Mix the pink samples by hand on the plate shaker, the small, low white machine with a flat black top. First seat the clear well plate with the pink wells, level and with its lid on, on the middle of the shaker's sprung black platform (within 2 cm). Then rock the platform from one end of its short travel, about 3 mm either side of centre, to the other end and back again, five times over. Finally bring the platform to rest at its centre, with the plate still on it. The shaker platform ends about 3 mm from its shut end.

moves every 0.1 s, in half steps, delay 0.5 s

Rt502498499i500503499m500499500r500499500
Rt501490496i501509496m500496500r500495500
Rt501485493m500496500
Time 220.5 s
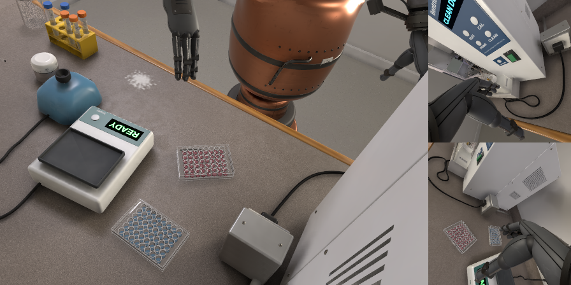C552 R501594377500600501523501403081t513490603i518589604m503590605r489590602e509494454 L602591362500600501477499597081t513510603i518411604m503411605r489410602e617501448

hold
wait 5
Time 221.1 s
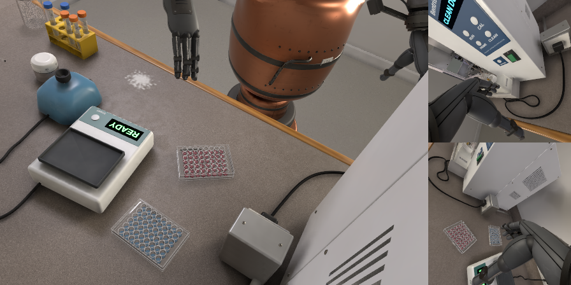C552 R501594377500600501523501403081t514477598i519596601m503586605r490585602e509494454 L602591362500600501477499597081t513510603i518411604m503411605r489410602e617501448

hold
R509510494
R521522486501500498500
R533538477503498495500
R543550468502498493500
R546562463502498491500
R546568463504496491500
R540574465504496491500
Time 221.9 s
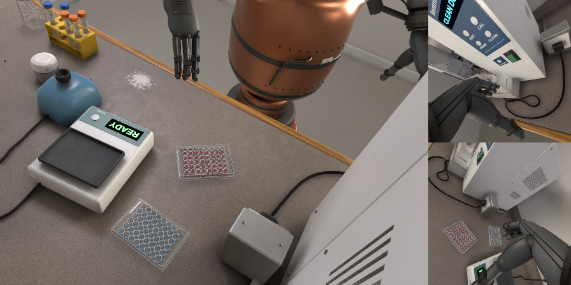C552 R503596376501600501523501403081t514475597i519597601m503586605r490585602e509496452 L602591362500600501477499597081t513510603i518411604m503411605r489410602e617501448

R535580468504498491500
R526584472504498491500
R516586475504496491500 L501498502
R509584479502498493500
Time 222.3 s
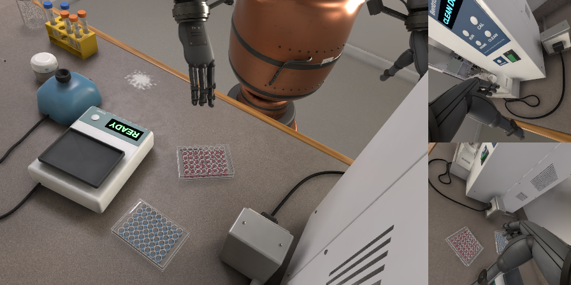C552 R512608369507600503524502403081t514475597i519597601m503586605r489585602e504505441 L602591362500600501477499597081t513510603i518411604m503411605r489410602e617501448

R502578485501498496500
R497560490
R498540494
R499518498
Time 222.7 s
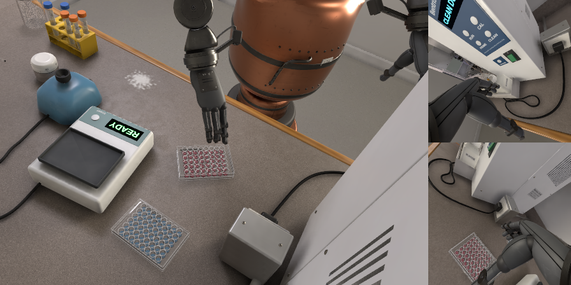C552 R519624364513599507526503404081t514475597i519597601m503586605r489585602e500517432 L602591362500600501477499597081t513510603i518411604m503411605r489410602e617501448

hold
hold
hold
hold
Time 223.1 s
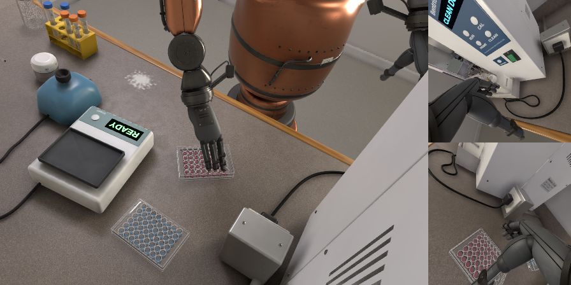C552 R520642360517598509528504404081t514475597i519597601m503586605r489585602e494535425 L602591362500600501477499597081t513510603i518411604m503411605r489410602e617501448

R500514500
R500530500
R500540500
R500542500
R501534502
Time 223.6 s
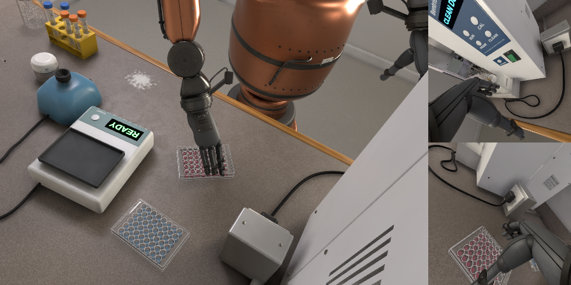C552 R520643360516598508528503404081t514475597i519597601m503586605r489585602e494536425 L602591362500600501477499597081t513510603i518411604m503411605r489410602e617501448

R500522500
R502510499
hold
hold
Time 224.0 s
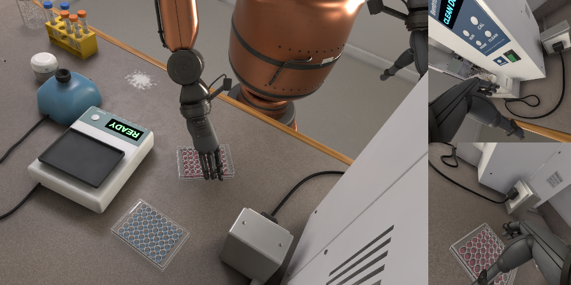C552 R520650360516598509528504404081t514475597i519597601m503586605r489585602e491544424 L602591362500600501477499597081t513510603i518411604m503411605r489410602e617501448

Rt500501500r500494500
Rt499507504r500484501
Rt499516507r500484501
Rt498520507m500500501r500484500
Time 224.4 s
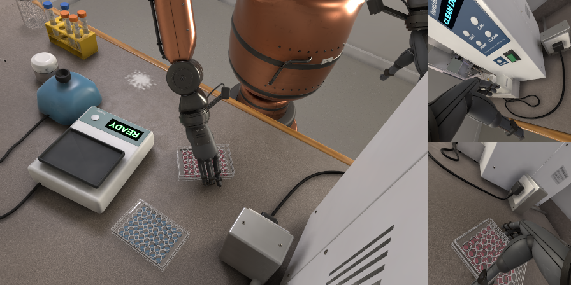C552 R520654360516598508528503404081t514475597i519597601m503585605r489585602e490547425 L602590362500600501477499597081t513510603i518411604m503411605r489410602e617501448

Rt497521505m500487500r500484498
Rt494523504
Rt491527502
R499504502t488530500m500495500r502482498
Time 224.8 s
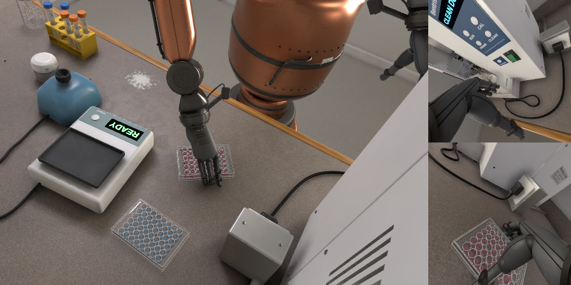C552 R520654359516598508528503404081t514478598i519597601m503584605r489575603e490548425 L602591362500600501477499597081t513510603i518411604m503411605r489410602e617501448

Rt490533500
Rt492535499
Rt494537498
hold
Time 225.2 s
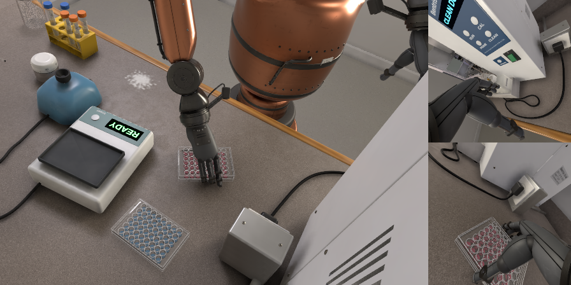C552 R520654359516598508528503404081t515487602i519597601m503579605r488575603e490547425 L602591362500600501477499597081t513510603i518411604m503411605r489410602e617501448

Rt492509500
R501498502t494515500i500499501
R500490500t495520500
R500488500t496524500i500500499
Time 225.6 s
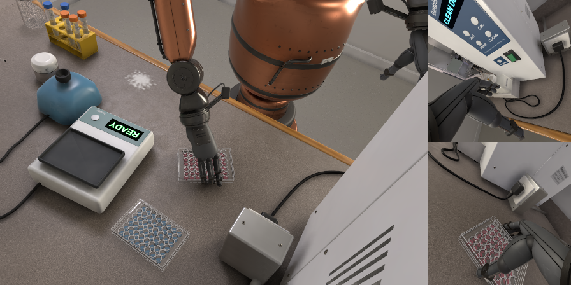C552 R520654360516598508528503404081t513494604i519597601m502584605r487580602e490547425 L602591362500600501477499597081t513510603i518411604m503411605r489410602e617501448

Rt497527500i500500499
Rt497529500
Rt496532499i500499501
L500500500
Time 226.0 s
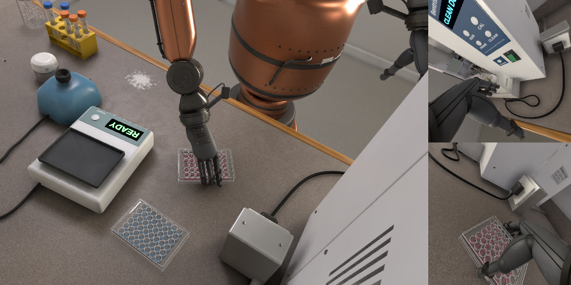C552 R520653360516598508528503404081t514494604i519598600m502585605r486581602e491546424 L602591362500600501477499597081t513510603i518411604m503411605r489410602e617501448

hold
hold
R501498502
R501494502
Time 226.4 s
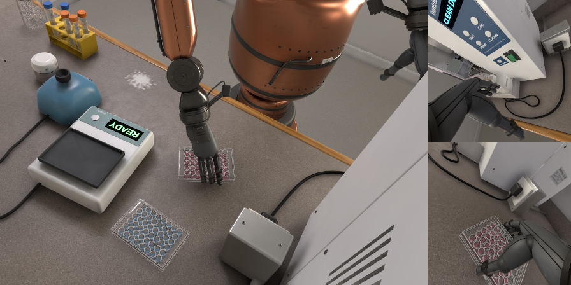C552 R520652360516598508528503404081t517495604i519597600m502585605r486580602e491545425 L602591362500600501477499597081t513510603i518411604m503411605r489410602e617501448

R498478501
R496458499
R491434498
R483416498500502500500e540414502
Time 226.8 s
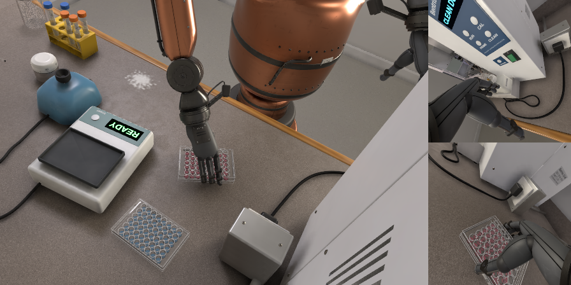C552 R520652360516598508528503404081t518496604i519597601m502585605r486580602e491545425 L602591362500600501477499597081t513510603i518411604m503411605r489410602e617501448

R464416497502508499500
R445426494504516499500
R423450491506520498500
R408472489506522498500
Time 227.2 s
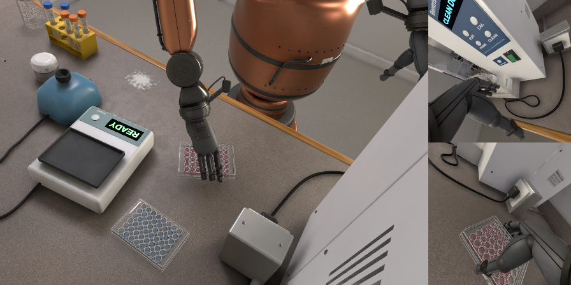C552 R519646360516598508528503404081t518496604i519597601m502585605r486580602e493536425 L602591362500600501477499597081t513510603i518411604m503411605r489410602e617501448

R402490489506524498500
R402498489506524498500
R400498489504526501500
R402500489504524501500
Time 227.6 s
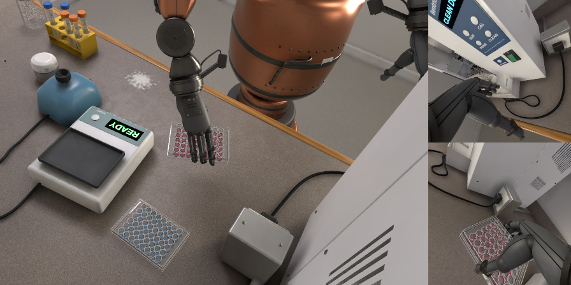C552 R510629358517598509520505402081t519496604i519597601m502585605r486580602e501522426 L602591362500600501477499597081t513510603i518411604m503411605r489410602e617501448

R401500487504522499500
R404502488504520499500
R411506491504514501500
R425512491502508501500
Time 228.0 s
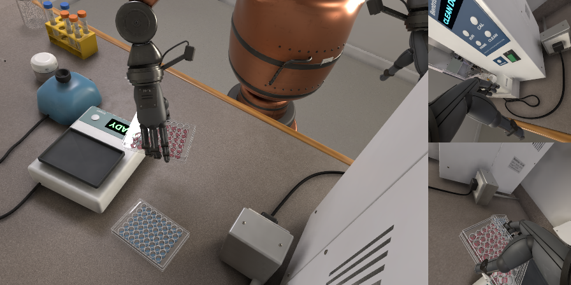C552 R488627356520597510502510400081t519496604i519597601m502585605r486580602e501526424 L602591362500600501477499597081t513510603i518411604m503411605r489410602e617501448

R451514494500504500500
R472512497
R487504499
hold
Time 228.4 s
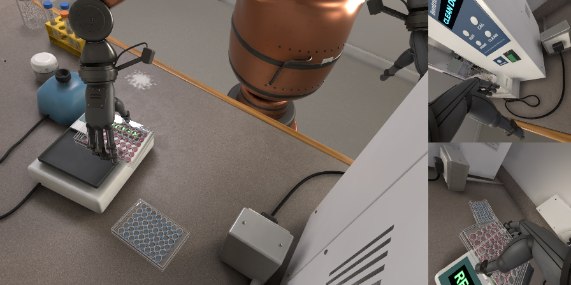C552 R466627353522597510486513402081t519496604i519597601m502585605r486580602e497538421 L602591362500600501477499597081t513510603i518411604m503411605r489410602e617501448

hold
hold
hold
hold
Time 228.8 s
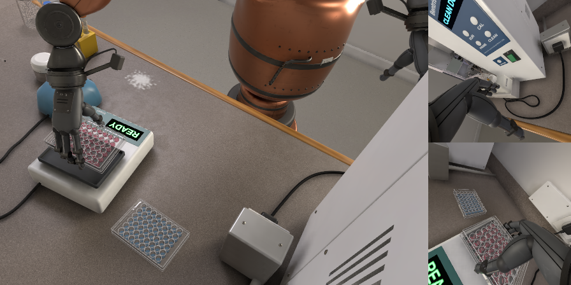C552 R457630352523597510484514402081t519496604i519597601m502585605r486580602e494546421 L602591362500600501477499597081t513510603i518411604m503411605r489410602e617501448

hold
hold
hold
hold
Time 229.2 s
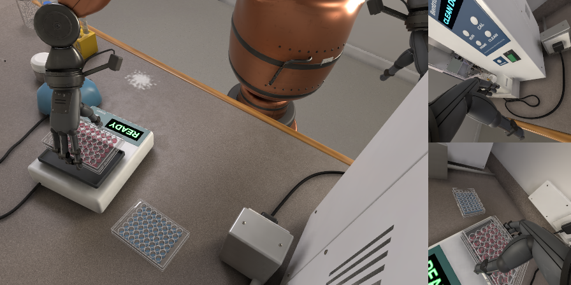C552 R457630352523597510484514402081t519496604i519597601m502585605r486580602e494546421 L602591362500600501477499597081t513510603i518411604m503411605r489410602e617501448

hold
hold
R499504502501500504500
R497512505502498506500
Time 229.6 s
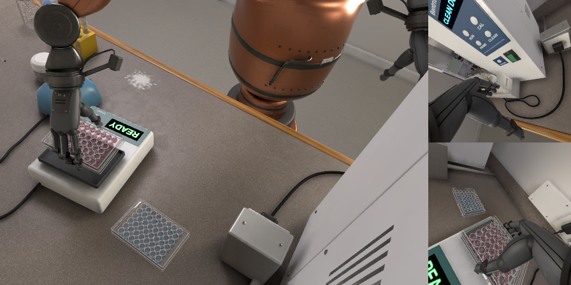C552 R457630352523597510484514402081t519496604i519597601m502585605r486580602e494546421 L602591362500600501477499597081t513510603i518411604m503411605r489410602e617501448

R499514502502498506500
R500514500
R504510499500500500500
R506504498
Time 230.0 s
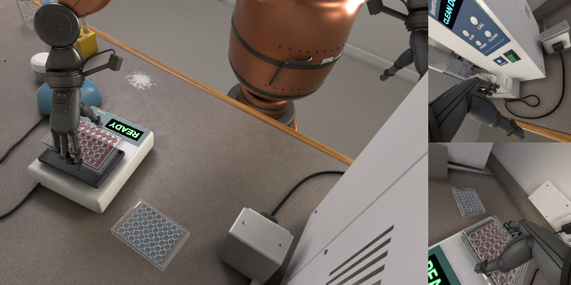C552 R457630352522597510484514402081t519496604i519597601m502585605r486580602e494546421 L602591362500600501477499597081t513510603i518411604m503411605r489410602e617501448

R504502499497500497500
R500504500496500493500
R497506503496500493500
R497506503
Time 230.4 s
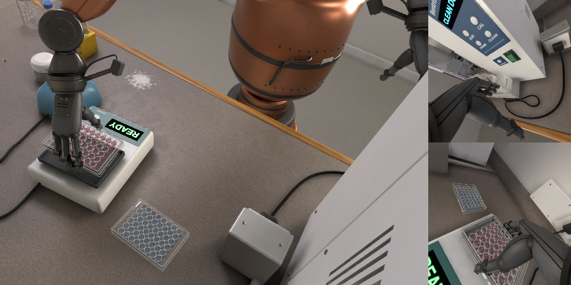C552 R456634352519598511484514402081t519496604i519597601m502585605r486580602e495548420 L602591362500600501477499597081t513510603i518411604m503411605r489410602e617501448

R499504502499500498500
Rt491507500i500501500
R501500502t491512500
Rt490517500i500499501
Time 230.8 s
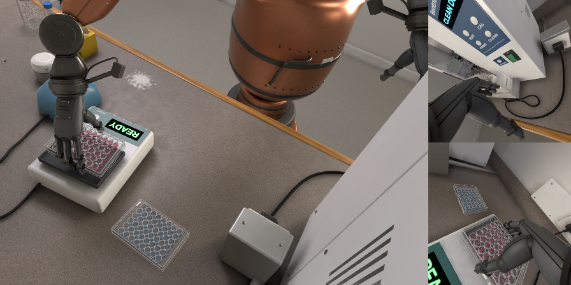C552 R457635352523597509485513402081t519496604i519597601m502585605r486580602e493550421 L602591362500600501477499597081t513510603i518411604m503411605r489410602e617501448

Rt491525499i500499500
Rt492531497
Rt494518502i501507496m500507500r501499501
Rt493489497i502506496m500514497r499511498
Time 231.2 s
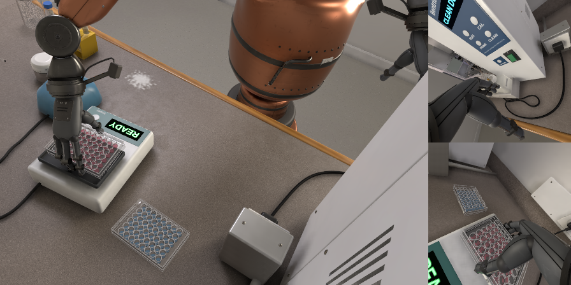C552 R457636352524597509485512402081t518495604i519598600m502584605r486579602e493551421 L602591362500600501477499597081t513510603i518411604m503411605r489410602e617501448

Rt493485496i502506496m500516496r499514497
Rt495482493i502508494m500516494r499514496
Rt498483491i500506495m500510497r500507498
Rt499490494i500504497m499508498r500505499
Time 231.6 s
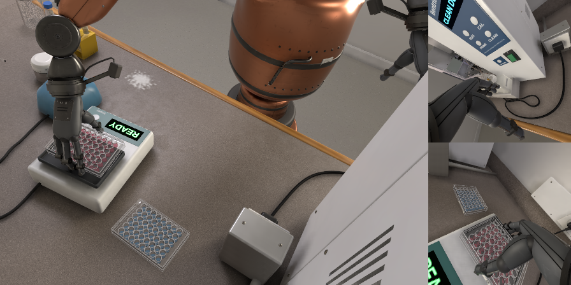C552 R457636352524597509485512402081t518496604i519598600m502585605r486580602e493551422 L602591362500600501477499597081t513510603i518411604m503411605r489410602e617501448

Rt500497498i499501500m498504500r500502501
Rt500501501i500499502m497503501r500499502
Ri500499501m496503501r499500501
Rm496504500r499503500
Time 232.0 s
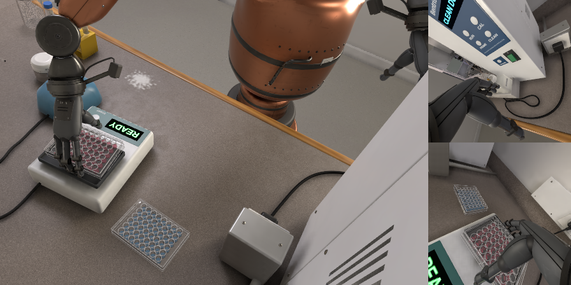C552 R457636353524597509485513402081t511481600i521607594m502597603r485593600e493550422 L602591362500600501477499597081t513510603i518411604m503411605r489410602e617501448

Rm496507497r499506498
Rm497509496r499508496
Rm499509495r500507495
R499502496498502501500m500508495r501506496
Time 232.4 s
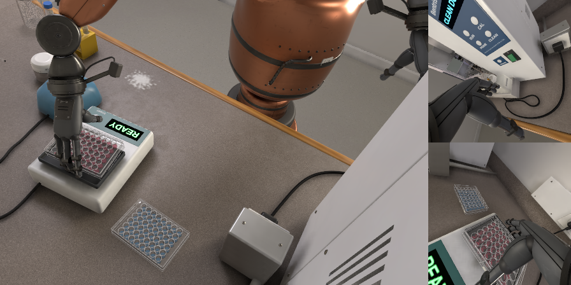C552 R457636353524597509485513402081t511475596i520609593m502596605r485592602e493550422 L602591362500600501477499597081t513510603i518411604m503411605r489410602e617501448

R499500496490508503500m501507495r502506495
R502496499483514507500m501508495r501508496
R502492501479518508500r500508496
R503492503481518507500m500508498r499504500e482466527
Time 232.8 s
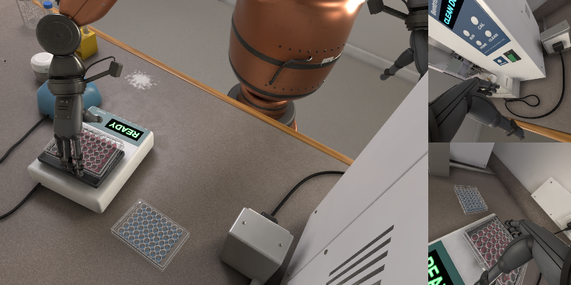C552 R457635353524597509485513402081t511476597i520607595m501597605r484593602e493550422 L602591362500600501477499597081t513510603i518411604m503411605r489410602e617501448

R499496496489510505500m500499503r500499502
R494498485t499500500i500502498m501494504r502495503
R490500478
R489502476m501495501r502497501
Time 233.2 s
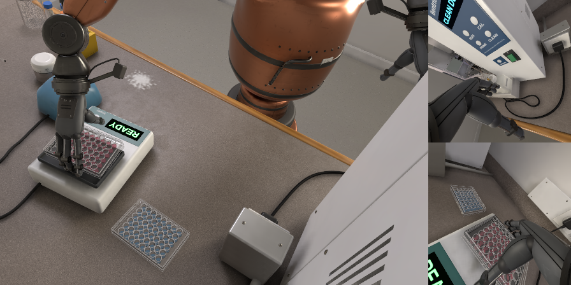C552 R457636353521598499477504403081t511476597i520607595m502601601r486597598e490543426 L602591362500600501477499597081t513510603i518411604m503411605r489410602e617501448

R490500478i500503497m501498501
R493498481t499498499m500499501r501499501
R494498485t498497497
R495498489t498495496
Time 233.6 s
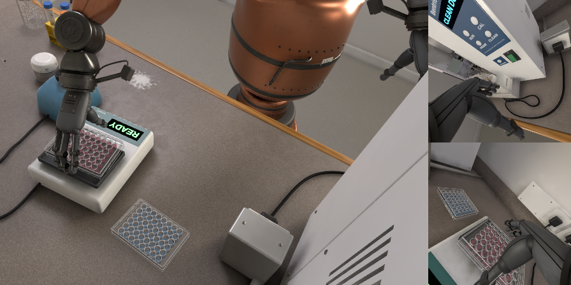C552 R456635351518598490471496404081t510476597i520607594m502603602r486598599e490542427 L602591362500600501477499597081t513510603i518411604m503411605r489410602e617501448

R497500495t498495497
Rt500499500
Rt500501501
Rt504499500
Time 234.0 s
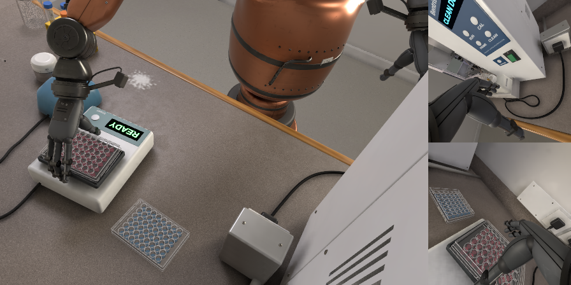C552 R454635346518598491471496404081t510478598i520607595m503599604r488595600e492548423 L602591362500600501477499597081t513510603i518411604m503411605r489410602e617501448

Rt505498499
Rt505498499
Rt503498498
Rt497500500
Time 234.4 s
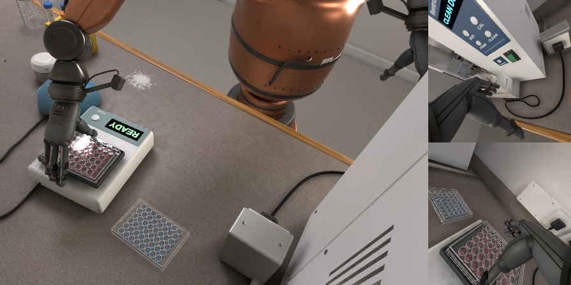C552 R454635345518598491471496404081t509476597i520607595m503598604r489595601e492549422 L602591362500600501477499597081t513510603i518411604m503411605r489410602e617501448

R501500504t494501501i500502499
R505504511496500501500t496501501
R508508516494500502500t493500499
R506512513496500501500t493497497i500502499
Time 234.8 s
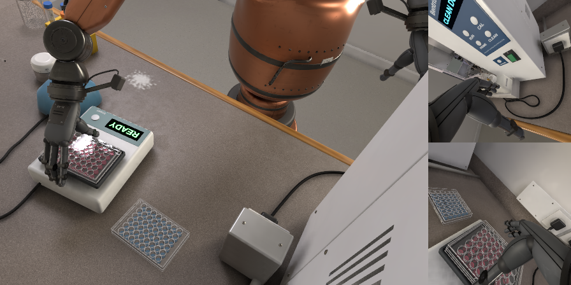C552 R454635345518598491471496404081t514475596i520607594m503598604r489595601e492549422 L602591362500600501477499597081t513510603i518411604m503411605r489410602e617501448

R501512504t495496497
R501512502t499498499i500501499
R502510499t501499500i500502499
hold
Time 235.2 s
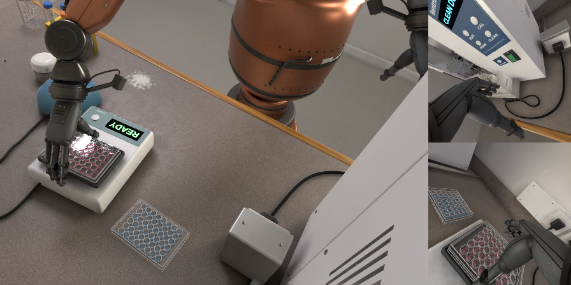C552 R454636346518598489471494404081t511479599i520609593m503598604r489595601e490547425 L602591362500600501477499597081t513510603i518411604m503411605r489410602e617501448

Rt499496497
Rt499496497i501500500
Rt500496497i500499501
Rm500498500
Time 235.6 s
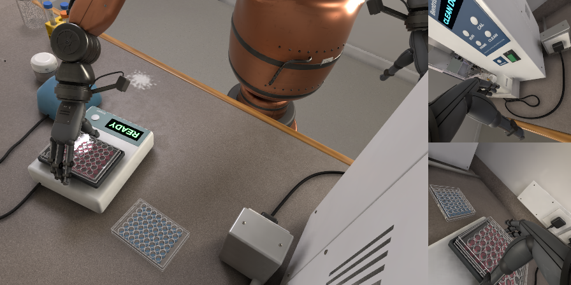C552 R455638347517598488471493404081t505477597i520609593m503598604r489595601e489548425 L602591362500600501477499597081t513510603i518411604m503411605r489410602e617501448

Rt502499500m500494502r500496501
Rt503503502i500501499
Rt503503503m500494502r500496501
Rt501503502m500494501r500496501
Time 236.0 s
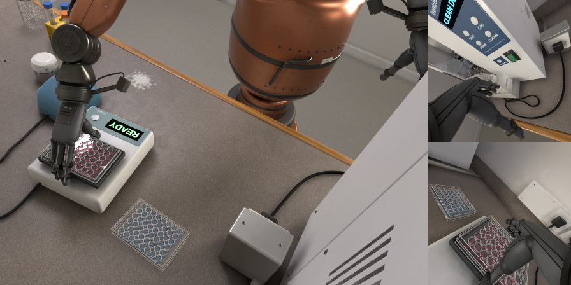C552 R455639347518598488471493404081t506475596i521611592m503598604r489595601e489549425 L602591362500600501477499597081t513510603i518411604m503411605r489410602e617501448

hold
Rm500497500r500497501
Rm500498500
R500500500m500498500
